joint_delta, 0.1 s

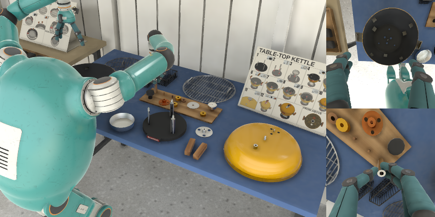R joints 111 34 -83 55 -84 83 88, 635 -83 80, -1 0 -100, -71 70 0, 6, tips 0 -13 145, 12 7 146, -12 13 146. L joints 105 80 -44 112 -68 113 -26, 422 253 311, 0 0 -100, 0 -100 0, 126, tips 0 75 145, 12 -74 147, -12 -74 147. Torso joints 405. Base. Camera -687 -912 987, 71 42 -57, 51 -86 -1

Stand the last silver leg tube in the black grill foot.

R514507505505506515502494t500508497i500495498m500492497 B500500500
